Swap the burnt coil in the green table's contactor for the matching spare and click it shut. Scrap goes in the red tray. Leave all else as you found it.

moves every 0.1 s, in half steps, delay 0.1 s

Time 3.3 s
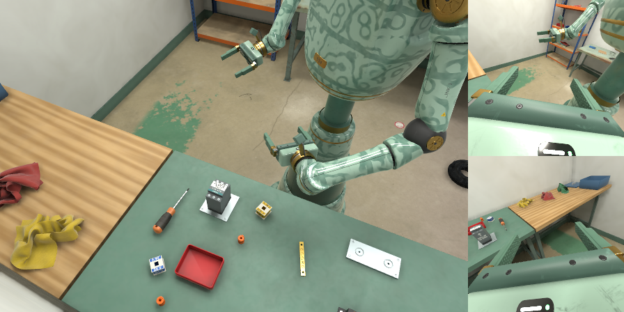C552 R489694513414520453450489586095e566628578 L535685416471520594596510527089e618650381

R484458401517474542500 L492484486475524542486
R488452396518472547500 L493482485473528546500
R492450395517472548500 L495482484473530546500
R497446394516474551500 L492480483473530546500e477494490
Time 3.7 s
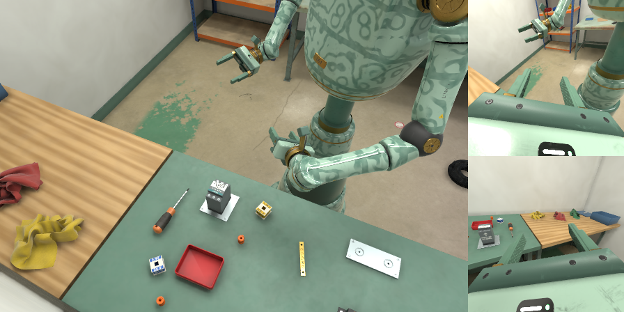C552 R486685492421501439443462573086e562635571 L534681413481531593590543505060e614648378

R501444393515476552500 L494482482471530545500e480494493
R506442397514476555500 L494482482473532544500e480494490
R512440397514476555500 L494484479473534544500
R517438398514478557500 L493484478474534545500
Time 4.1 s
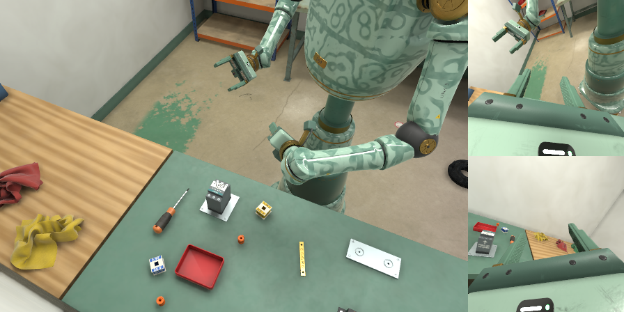C552 R487673470436481426453434558086e556642562 L532677409489545589569568474060e610647375

R523438402512478559500 L493482475475534542500
R528438402510480563500 L496482475475536542500
R535438405510480565500 L495482474475538542500
R541438405508480569500 L495484471475538540500e480490490
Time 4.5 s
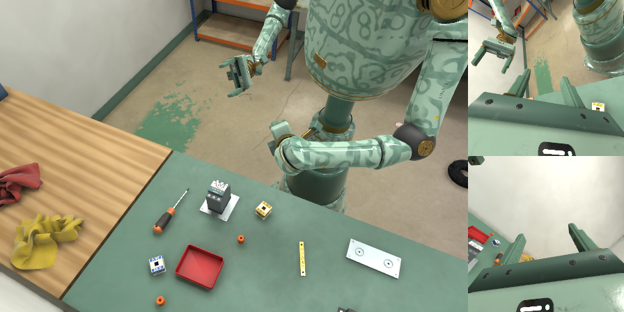C552 R491660449460464416480414546086e547646552 L531674404495559581535577446060e606644372

R544442410507480571500 L495482471474540538500e481490492
R551444412505482575500 L494482469474540538500e481490489
R555448417503482576500 L493482468475542537500e483488485
R559452422500482578500 L494480466474544535500e483488485
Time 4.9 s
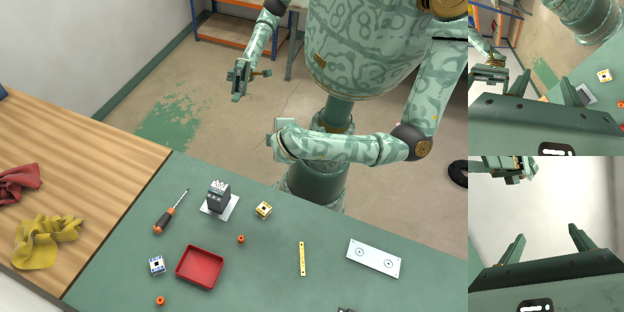C552 R501648430493455411522412542086e536646541 L530670398498572569494569428060e602642369

R560460431500482578500 L494478466474544535500
R558468438497484578500 L494478466474544532500
R557474443494484578500 L495478464475544530500
R555482450494484578500 L495476461472546529500
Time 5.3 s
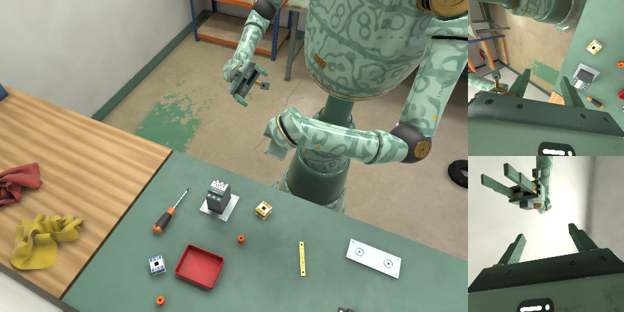C552 R513640415528460413561437548086e525644530 L528666390499584554455548425060e599640366

R551490455493482579500 L495474461472548529500e492476473
R545496460491482577500 L495472461472548526500e494470466
R540502464491482577500 L494472459473548524500e494468466
R534508469489480577500 L495472458472548522500e496468465
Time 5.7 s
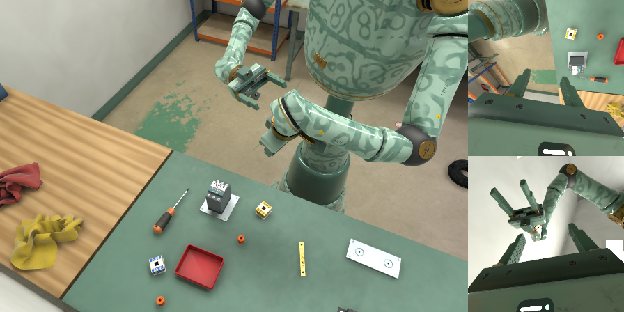C552 R524638405556479420578481559086e515637519 L527660382497593536423521440060e597635361

R526512472487480575500 L497468460470550520500e496468468
R517516477487480575500 L495466458469550519500e497466467
R510516480487478575500 L494464456469550516500e497464470
R498520481487478575500 L495462458468550514500e500464470
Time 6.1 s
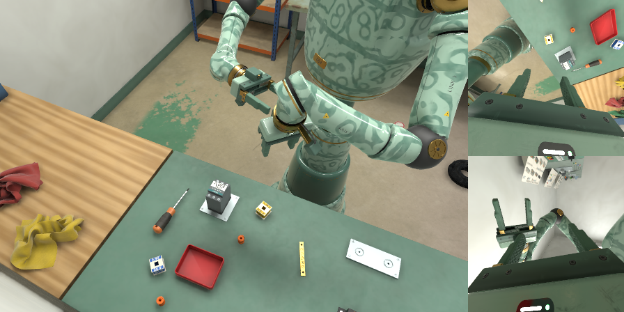C552 R529641399571508430565529570086e506628509 L526654373492598517405498470060e597628354

R489520483489476574500 L497460457467550513500e501464472
R481520485489476574500 L498460458467550510500e502462473
R472516486489474574500 L498458458468550507500e503464475
R462514487489474574500 L498454458466550506500e503462475
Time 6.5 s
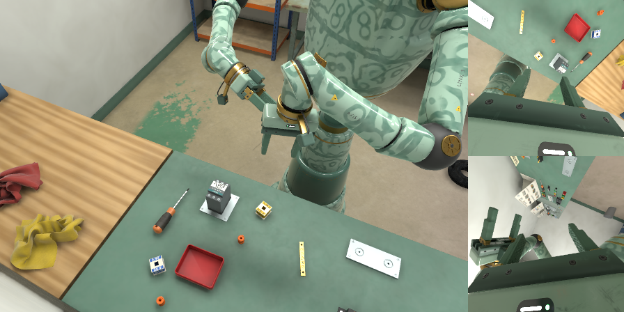C552 R526645395569541440526562574086e499616500 L525645364487599496401487509060e597620348

R452510487491474573500 L500454457464548503500e506464475
R442504487493472573500 L501452459463546501500e506460475
R435500487493472573500 L502454463464544500500e508462478
R427490488496470574500 L502462473473534498500
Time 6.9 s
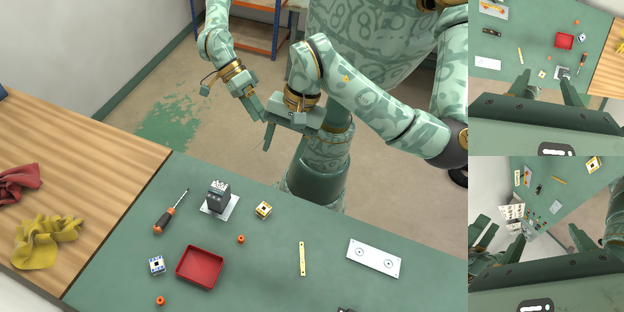C552 R515647393549571449475568569086e495601493 L525635355480595476411493546060e598612342

R423482489496470574500 L501472482482524499500
R416472489499472574500 L501486492490512500500e505488494
R412462487501472573500 Le504490495
R410450488504472570500
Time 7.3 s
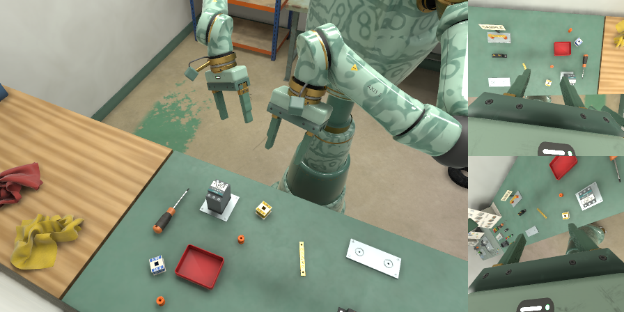C552 R498643390516588455430542557086e494586487 L525631351477592468419500559060e599608340

R416446489504474568500
R433450491504482555500
R455462494504488538500
R476480498502494519500
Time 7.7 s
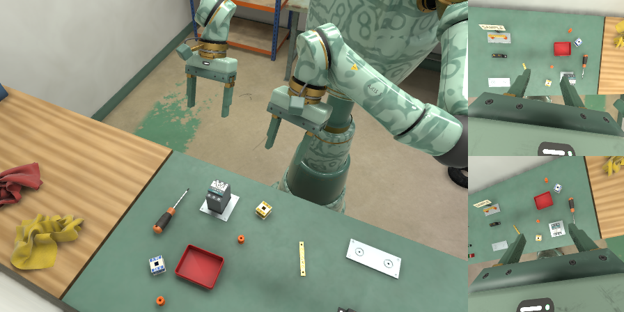C552 R482632388484589458411505544086e495572482 L525631351477592468419500559060e599607340

hold
L500498500
R503498500
R503498500
hold
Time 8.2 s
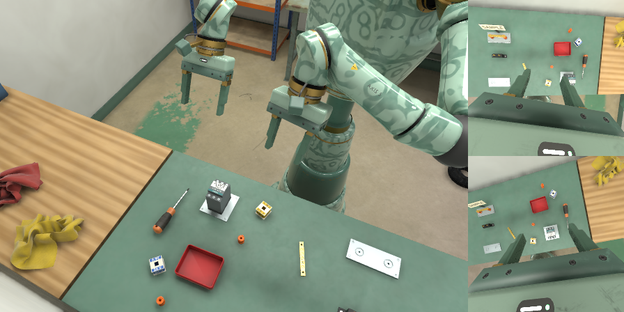C552 R479631387480588458410500543086e496570482 L525631351477592468419500559060e599607340

hold
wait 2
R503498500 Le501488494
Le505468486
Le508454481
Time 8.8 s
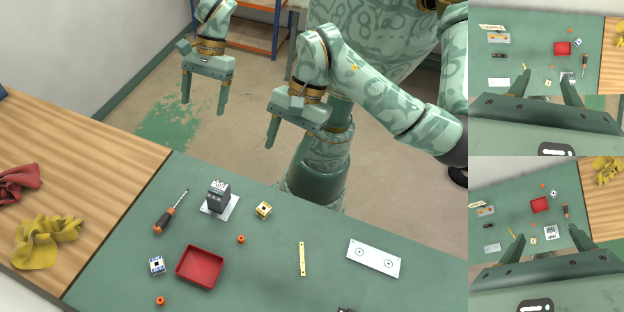C552 R480631387480588458410500543086e496570482 L525631351477592468419500559060e599606339

R501500502 Le508446481
Le505446484
Le506446485
Le506450488
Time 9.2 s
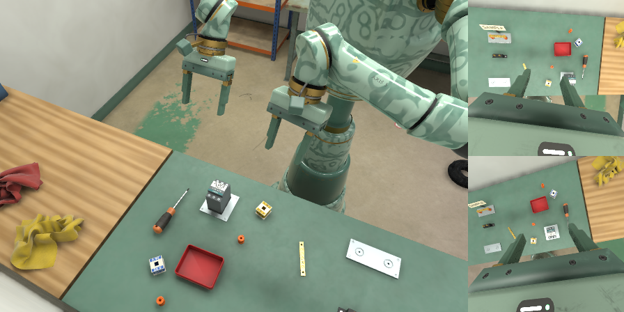C552 R480631387480588458410500543086e496570482 L525631351477592468419500559060e600596336

Le501448492
L503500500
hold
hold
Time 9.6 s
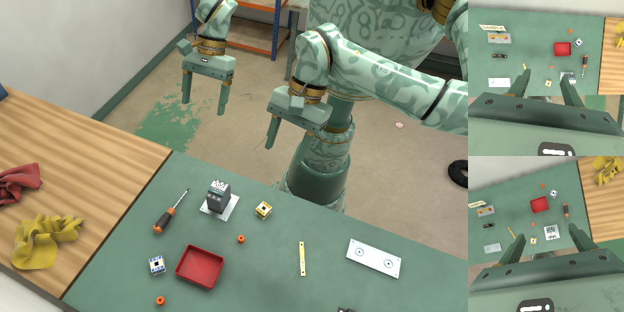C552 R480631387480588458410500543086e496570482 L525631351476592468419500559060e601586334

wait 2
R501502502 L501502502
R501510502e500514500 L501510502e500506500
R500518500e500522500 L501518502e497514500
R500526500e500530500 L500524500e500526500
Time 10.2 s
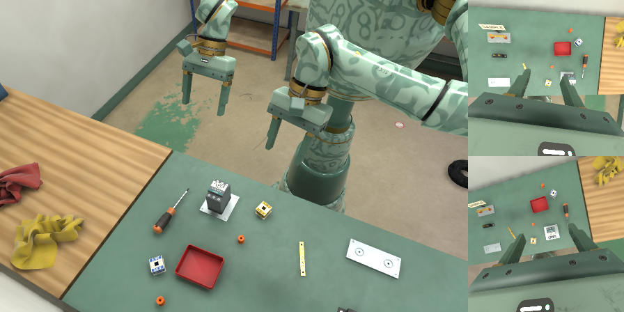C552 R480632388480588458410500543086e496571482 L526632351476592468419500559060e601587334

R500530500e500534500 L500530500e498532501
R501538502e500540500 L500540500e497540500
R501548502e499546498 L501546502e497546500
R501552502e499550498 L501550502e498550501
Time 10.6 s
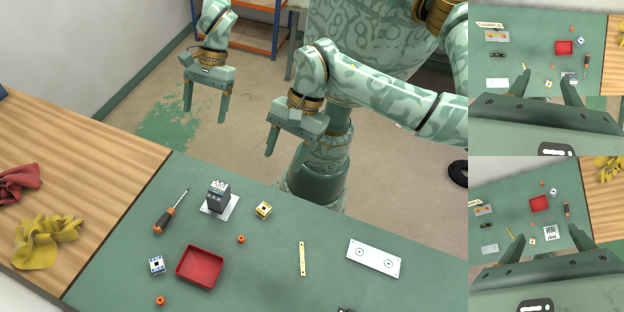C552 R480639387480588458410500543086e496578482 L525639351477592468419500559060e601594333

R500552500e499550498 L500552500e500548500
R500548500e499548498 L500548500e497546500
R501546502e497548500 L501546502e499546498
R501542502e497546500 L501544502e499546498
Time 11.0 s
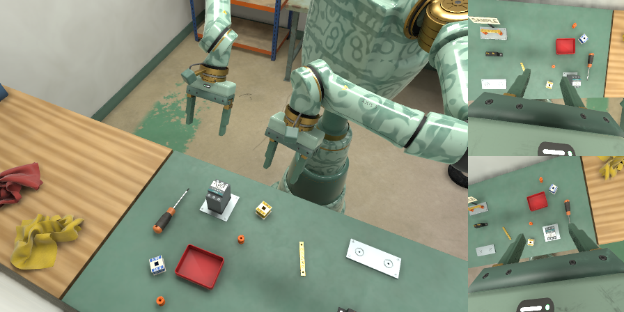C552 R480650387480588458410500543086e495589482 L525650351477592468419500559060e601604333

R501546502e497548500 L500546500e499548498
R500546500e497548500 L502546499e497548500
R500546500e497548500 L502546499e499546498
R500544500e497546500 L501544502e497546500
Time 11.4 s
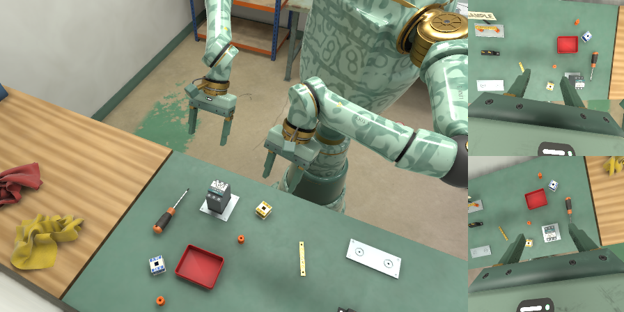C552 R480660387480588458410500543086e495599482 L525660351477592468419500559060e601614333

R501542502e497542500 L501542502e497544500
R501540502e497540500 L501540502e496540498
R501542502e494544499 L501544502e496542498
R500546500e494546499 L500546500e496546498
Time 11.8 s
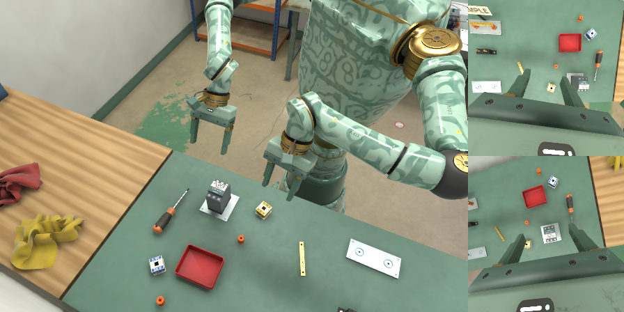C552 R480669387480588458410500543086e494608482 L525669351477592468419500559060e601623333

R500544500e494546499 L500544500e496546498
R500544500e494546499 L500542500e496546498
R501544502e494546499 L501544502500500497500e496546498
R501538502e494540499 L501540502e496540498
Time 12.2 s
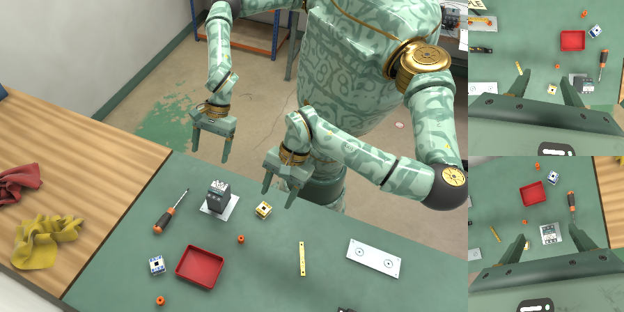C552 R480680387480588458410500543086e492620482 L525680351477592468419500559060e600636332

R501534502502500499500e494534499 L500534500500500500500e498534497
R501538502e494538499 L500536500e499540496
R502542499e492542499 L500542500e498544497
R500542500e492544499 L501544502e498544497
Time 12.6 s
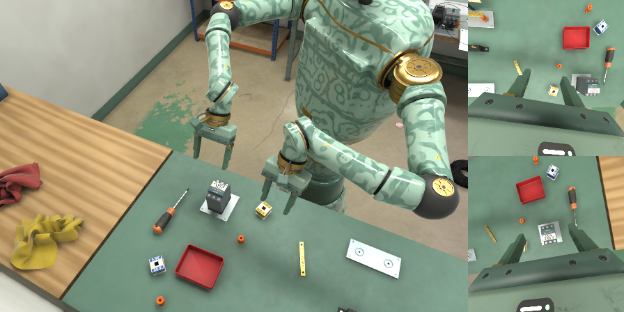C552 R480688388480589458410500543086e491626482 L525687351477592469419500559060e600642332

R500540500e491542502 L501540502e498542497
R501538502e491538502 L500536500e498540497
R501538502e491538502 L500538500e498538497
R500536500e491536502 L501536502e498536497
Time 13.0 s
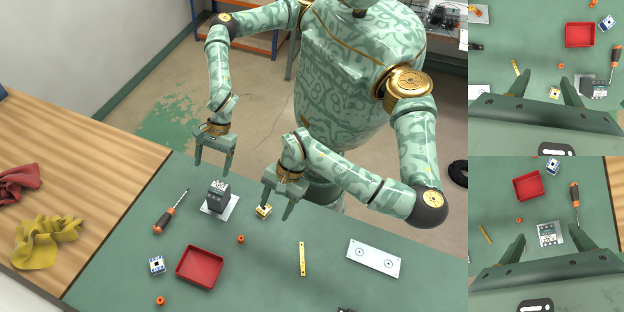C552 R480696387480589458410500543086e490635482 L525696351477592468419500559060e599651331

R500534500e490534500 L501534502e496536495
R501540502e490542500 L500540500e498542494
R501542502e488544501 L502542499e496542495
R500540500e488542501 L500540500e496542495
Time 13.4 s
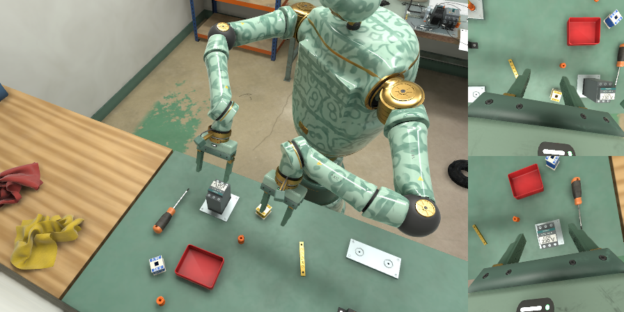C552 R480705387480589458410500543086e488643482 L525704351477592469419500559060e599659330

R500538500e488540501 L501538502e496542495
R501536502e488538501 L501536502e496540495
R501528502e488534501 L501528502e495534494
R503520500e490526500 L501520502e496528495
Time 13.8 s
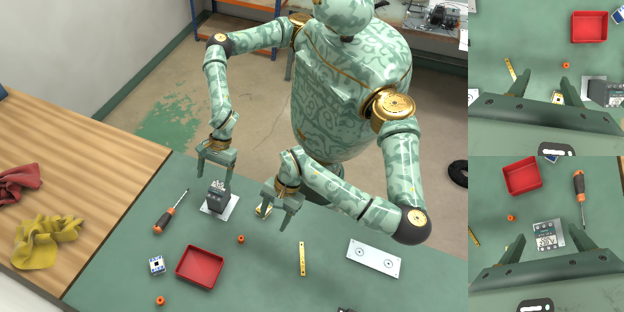C552 R480713388480589458410500543086e485652482 L525713351477592469419500559060e598668329

R500510500e493518501 L501512502e499518496
R500502500498500501500
hold
hold
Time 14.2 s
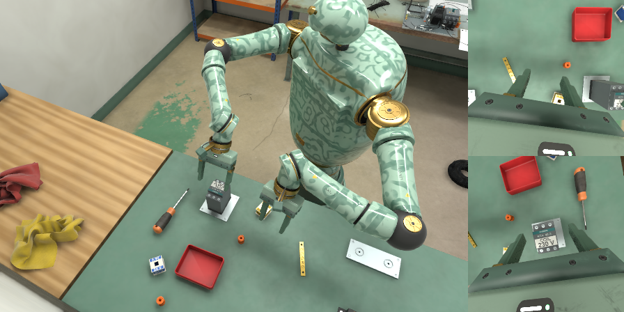C552 R480716387480589458410500543086e484656482 L525716351477592469419500559060e597672328

R501502502
hold
R501502502
R504516499
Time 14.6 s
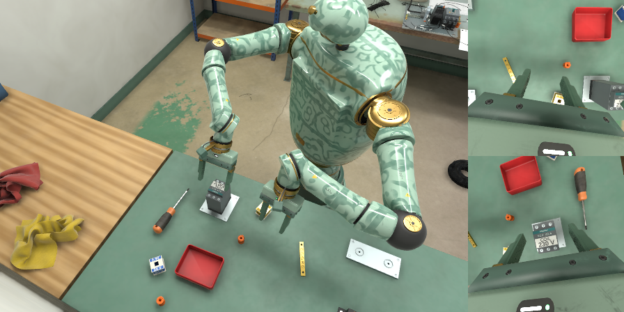C552 R480716388480588458410500543086e484656482 L525716351477592469419500559060e597672328

R508536497500498500500
R509558493
R509570493
R508572497
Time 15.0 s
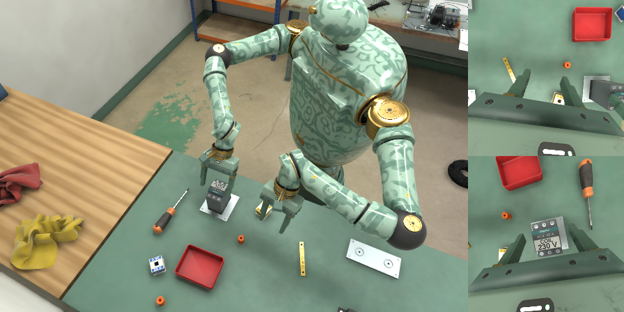C552 R481725386481589458409500542086e484660480 L525716351477592469419500559060e597672328

R503564500500500500500
R501548502
R501532502
R501516502
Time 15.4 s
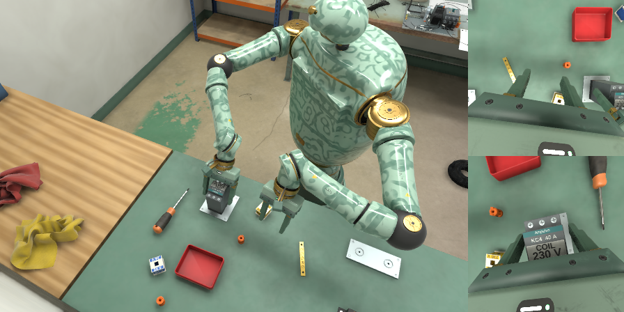C552 R481737386480589458409500542086e485669479 L525716351477592469419500559060e597672328

R501506502
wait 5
R500498500
hold
hold
R500500500500500500460
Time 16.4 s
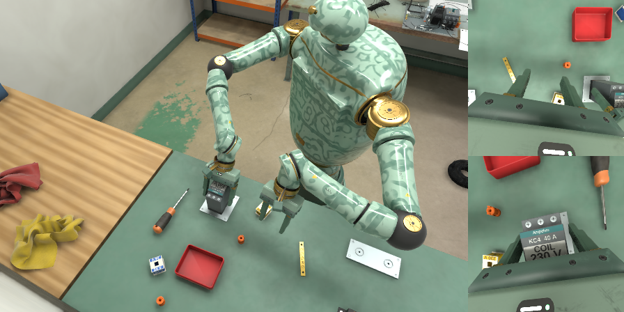C552 R481739386480589458409500542086e485670479 L525716351477592469419500559060e597672328

R500500500500500500460
R500500500500500500460
R501498502500500500460
R501496502500500500490
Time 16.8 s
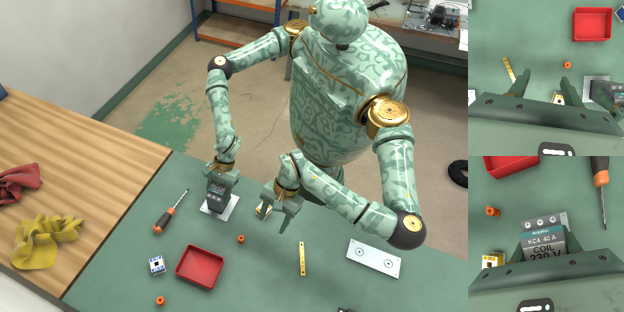C552 R481739386480589458409500542056e485670479 L525716351477592469419500559060e597672328

R501482502500500500490
R501462502500500500490
R501434502
R501416502 L502496503498500501500
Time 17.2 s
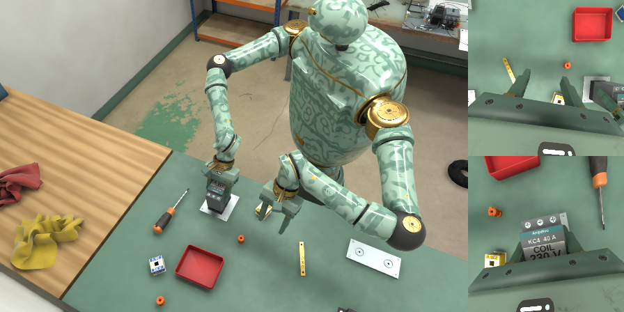C552 R481735386481589459409500542056e485669479 L525716351477592469419500559060e597672328

R501398504 L488498517
R494404505 L467500533498498501500
R461440518 L445498550498494501500
R428478535 L433498564498492501500
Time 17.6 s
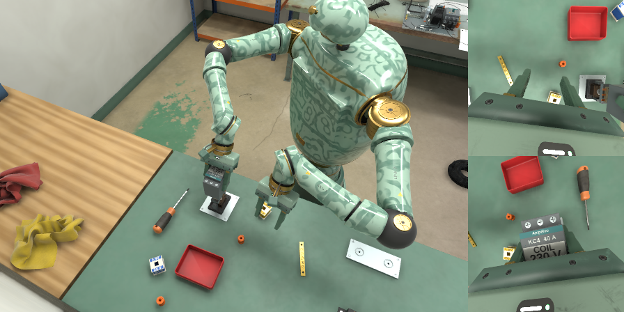C552 R480715387480588458409500542056e484657481 L521716355477592467418500558060e592672329

R411504546 L427498569498492501500
R408518548 L427498572497492502500
R410526547 L428498571497492502500
R411530546 L428498571498492501500
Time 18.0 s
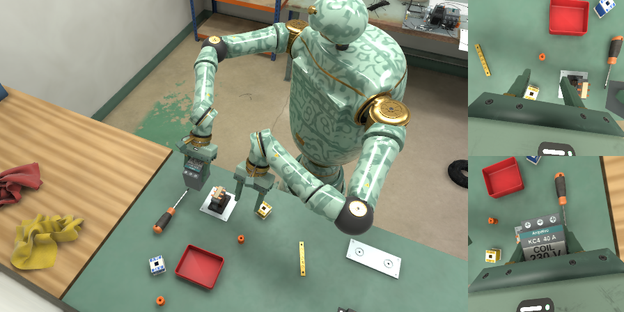C552 R462717396481589458409500542056e481658489 L505715370479591464415500553060e570671336

R416536545 L428502571500492503500
R419544542 L428508571498492504500
R427556539 L435516563498492504500e433514570
R440568531 L445524553497490502500e448520563
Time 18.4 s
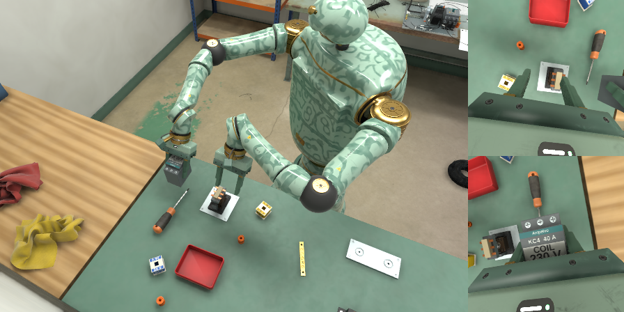C552 R443726405481589458409500542056e479665495 L490717385480590462412500547060e551669350

R465568520 L467532533
R488562507 L487532513500496503500
R501548502 L500522503
R504534499 L502508499
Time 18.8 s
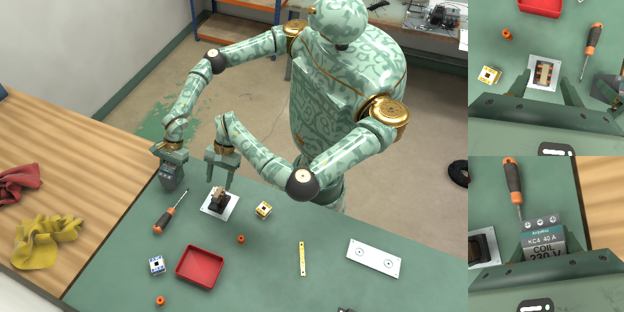C552 R437740409481589458409500542056e480674495 L483723390481590460409500542060e543673360

R503516500
hold
hold
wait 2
R501500502500500500518 L503514500
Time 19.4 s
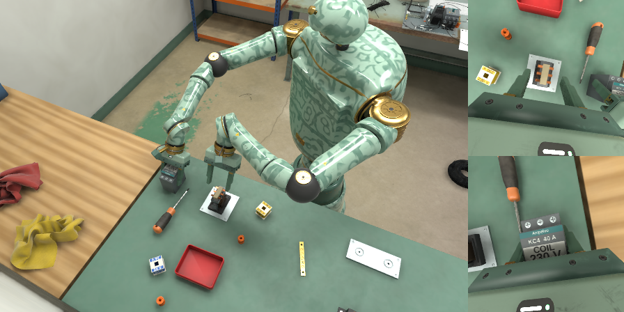C552 R437744409480589458409500542056e480677494 L483724390481590460410500543060e544674360

L503532500502500499500
L503542500
L502542499
L500536500
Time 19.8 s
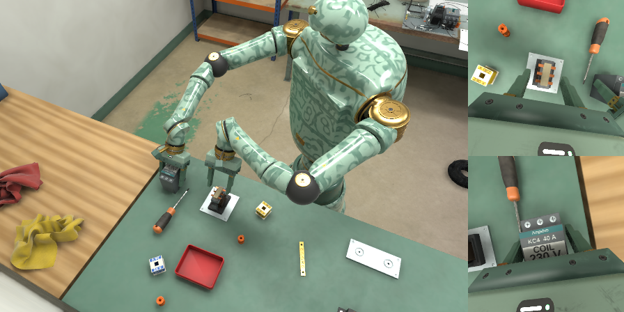C552 R437744409480589458409500542074e480677494 L484729390482590461409500542060e544678360

R500494500 L501526502
R500472500 L501514502
R500444500
R500418500
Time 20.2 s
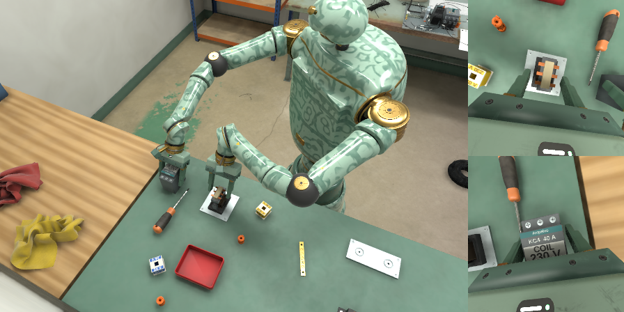C552 R437742409480589458409500542074e480675494 L483735390482590461409500543060e545682361

R502406499
R502416499
R501438502
R501468502
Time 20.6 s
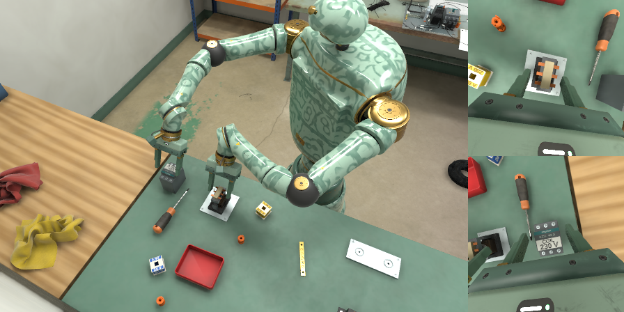C552 R437724409480589458409500542074e478665497 L483735390481590461410500543060e545682361

R502488499
R502498499
hold
hold
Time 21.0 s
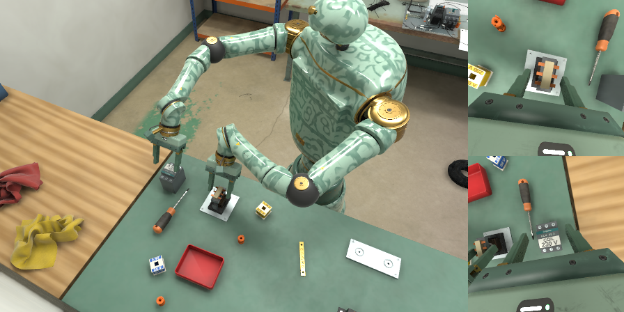C552 R437720409481589458409500542074e478663497 L483735390481590461410500543060e545682361

hold
L503498500
hold
L501498502
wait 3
R501500502500500500472 L500498500500500500460
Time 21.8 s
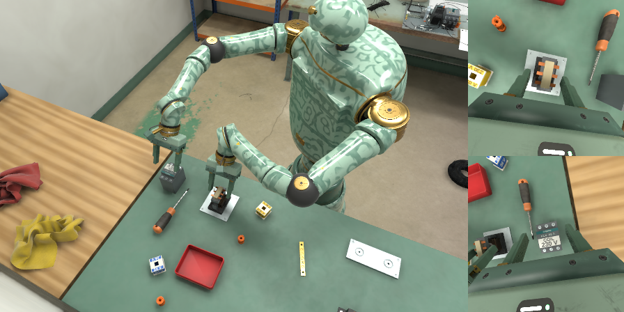C552 R437720409481589458409500542074e478663497 L484735390481590461410500543060e545682361

L500498500500500500460
L501498502500500500460
R502498499 L503500500500500500490
L503490500500500500490
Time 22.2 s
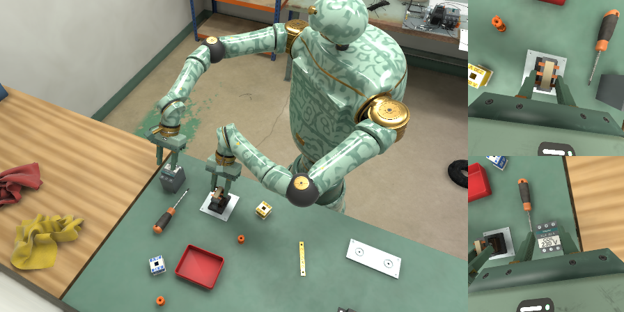C552 R437720409481589458409500542046e478663497 L483735390482590461410500543037e545682361

L502472499500500500490
R512498496 L505450496
R535500486 L516434488
R559500475 L535442470
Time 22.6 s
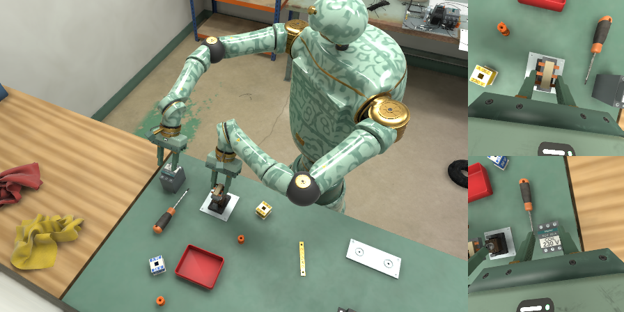C552 R438720408481589458409500542046e478663497 L484728390481590461410500543037e545678360

R580502466 L558470448
R591504460 L574498433e566502431
R595504459 L581512428e579512432
R597504458 L582518429e585514437
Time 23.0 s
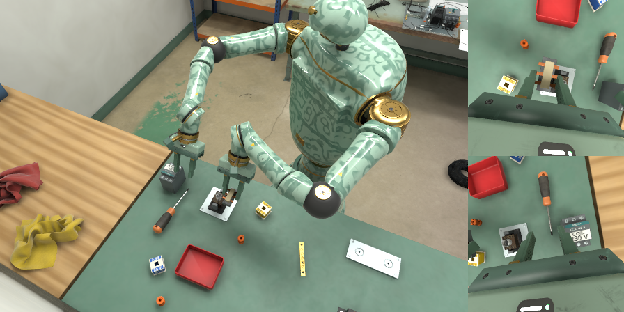C552 R455721400480589458409500542046e479662495 L497723378481590461410499543037e554673348

R595506459 L580522430
R593514461 L580528433
R591524460 L577534433
R571544471 L572544437
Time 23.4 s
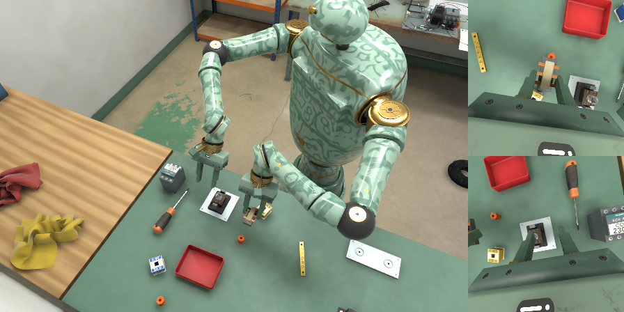C552 R475723392480589458409500542046e481661487 L513728364481590461410499543037e573677336

R539564485 L566558444
R513566497 L548564461
R503552500 L525564480
R501532502 L509556493
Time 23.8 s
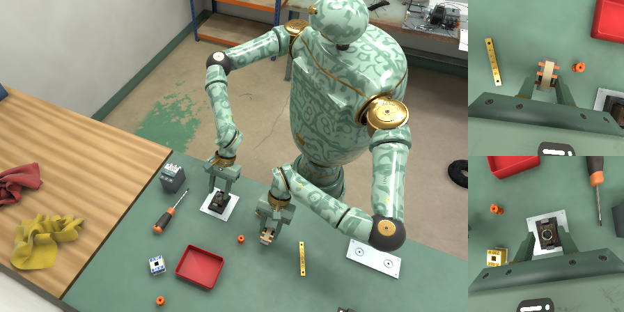C552 R482736388480589458409500542046e484668481 L525741353482590461410500543037e591682331

L503542500
L501524502
hold
L501500502
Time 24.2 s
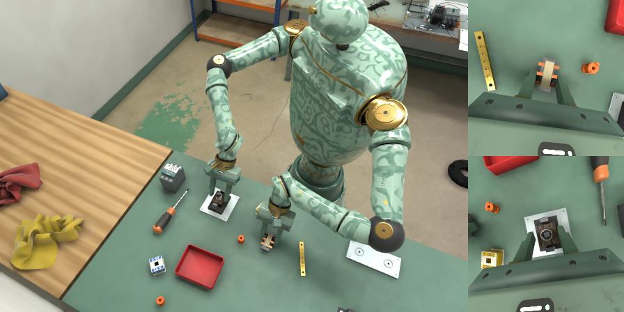C552 R482739388481589458409500542046e485670481 L526749353481590460410500543037e592686332

hold
hold
R500500500500500500473 L500500500500500500525
hold
hold
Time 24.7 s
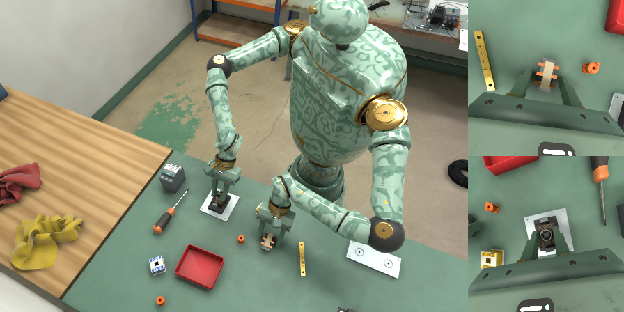C552 R482739388481589458409500542022e485670481 L525749353481590461410500543062e592686332

R501498502
R501486502 L501484502
R501466502500500500495 L501460502
R486448508500502500500 L498434501
